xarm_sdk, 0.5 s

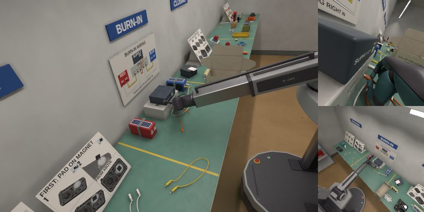R 814 -119 33, 32 -29 -90, -17 -95 25, 0, tips 19 37 105, 19 55 103, 7 33 70, -7 29 64, -17 31 56. Base. Camera 565 873 785, 29 -76 -58, -96 -25 -15
arm.set_servo_cartesian([814.0, -118.6, 33.0, 164.5, -20.9, -4.5])
arm.set_gripper_position(0)
arm.move_thumb(18.6, 37.0, 104.5)
arm.move_index(19.3, 55.5, 103.3)
arm.move_middle(6.6, 32.5, 69.6)
arm.move_ring(-7.5, 28.7, 63.9)
arm.move_little(-16.6, 30.5, 56.0)
base.move(0.0, 0.0, 0.0)

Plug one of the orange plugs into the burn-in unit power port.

arm.set_servo_cartesian([815.6, -119.1, 37.3, 164.9, -20.7, -2.6])
arm.move_thumb(17.5, 42.0, 100.5)
arm.move_index(21.3, 47.5, 98.3)
arm.move_ring(-8.0, 28.7, 63.3)
arm.move_little(-16.5, 30.5, 57.3)
base.move(-0.1, 0.0, 0.0)
